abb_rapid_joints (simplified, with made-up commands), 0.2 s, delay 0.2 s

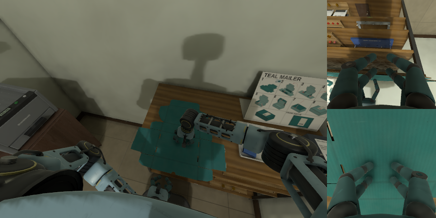R joints 62 15 -98 78 65 -71 -21, 433 -27 878, 0 0 -100, 0 100 0, 36, tips 19 -24 131, 19 28 131, -19 27 131, -19 -29 132. L joints 28 23 -120 112 -23 -94 27, 202 41 850, 64 -5 -76, 2 100 -5, 20, tips 19 18 131, 19 -18 131, -19 -18 131, -19 18 131. Torso joints 852. Base. Camera 121 16 1545, 59 14 -79, 23 -97 0
T_ROB_R: MoveAbsJ [61.7,15.2,-97.5,78.1,64.8,-71.0,-20.7], v10, fine, tool0;
T_ROB_R: g_MoveTo 36.1;
T_ROB_R: Set_thumb [18.6,-24.3,131.4];
T_ROB_R: Set_index [18.6,28.0,131.3];
T_ROB_R: Set_middle [-18.6,27.5,131.4];
T_ROB_R: Set_ring [-18.6,-29.2,131.7];
T_ROB_L: MoveAbsJ [27.8,23.2,-119.6,112.0,-23.5,-94.3,27.0], v10, fine, tool0;
T_ROB_L: g_MoveTo 20.0;
T_ROB_L: Set_thumb [18.6,18.1,130.8];
T_ROB_L: Set_index [18.6,-18.1,131.3];
T_ROB_L: Set_middle [-18.6,-17.6,130.6];
T_ROB_L: Set_ring [-18.6,17.7,130.6];
Set_torso [852.5];
Set_base [0.0,0.0,0.0];

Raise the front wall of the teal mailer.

T_ROB_R: MoveAbsJ [60.7,14.9,-98.1,76.9,64.1,-69.5,-21.0], v30, fine, tool0;
T_ROB_R: g_MoveTo 45.6;
T_ROB_R: Set_thumb [18.6,-30.4,132.4];
T_ROB_R: Set_index [18.6,31.4,132.3];
T_ROB_R: Set_middle [-18.6,32.2,132.4];
T_ROB_R: Set_ring [-18.6,-22.7,130.7];
T_ROB_L: MoveAbsJ [31.2,23.2,-117.1,108.5,-18.8,-87.9,26.3], v150, fine, tool0;
T_ROB_L: g_MoveTo 19.9;
T_ROB_L: Set_thumb [18.6,18.2,130.9];
T_ROB_L: Set_index [18.6,-18.4,131.3];
T_ROB_L: Set_middle [-18.6,-17.7,130.7];
T_ROB_L: Set_ring [-18.6,17.8,130.6];
Set_base [-0.1,0.0,0.0];
